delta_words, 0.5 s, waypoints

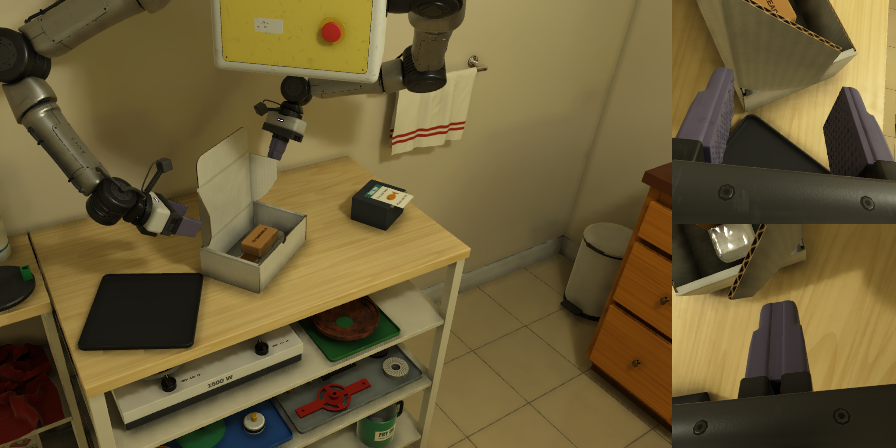R -120 718 1414, -29 85 -45, -84 0 54, 0. L -285 725 1099, 69 53 49, 58 0 -82, 61. Base. Camera 912, 3 55 84, 100 -5 0

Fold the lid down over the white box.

R left 3 near 10 tipaway 0 open 1 L right 7 up 1 away 12 tipaway 0 B500500500
